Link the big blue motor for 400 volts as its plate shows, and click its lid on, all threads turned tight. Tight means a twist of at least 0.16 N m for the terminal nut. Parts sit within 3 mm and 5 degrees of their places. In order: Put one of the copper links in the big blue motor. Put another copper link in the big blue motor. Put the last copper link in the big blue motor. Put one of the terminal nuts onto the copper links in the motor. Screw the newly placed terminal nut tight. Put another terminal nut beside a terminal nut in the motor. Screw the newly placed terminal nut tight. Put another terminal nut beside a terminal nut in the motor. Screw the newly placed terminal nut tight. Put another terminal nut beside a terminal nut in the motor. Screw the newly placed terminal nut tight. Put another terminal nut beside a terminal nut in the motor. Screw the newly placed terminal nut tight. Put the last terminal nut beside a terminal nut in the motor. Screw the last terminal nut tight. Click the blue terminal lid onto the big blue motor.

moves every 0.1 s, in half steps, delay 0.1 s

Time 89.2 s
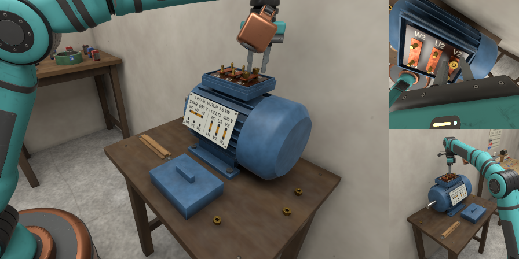C531 R545548408500600500600500492028

R498496500500354498500
R498498500500354498500
R498496500500354498500
R496498499498352498500
R496496501500352498500
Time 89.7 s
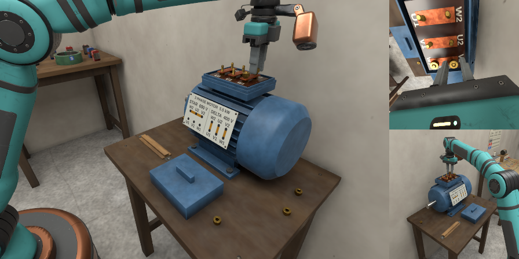C531 R545548407500600500560500580028

R498498502500368500500
R498496502500444500500
R498498500500532500472
R498498500500604498500
R496496499500636498500
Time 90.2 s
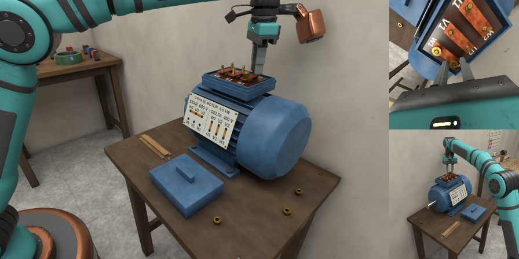C531 R545548408500600500499500600020

R498496502500646500500
R498496502500646500500
R498496502500646500500
R498496502500646500500
R498498502500648500500
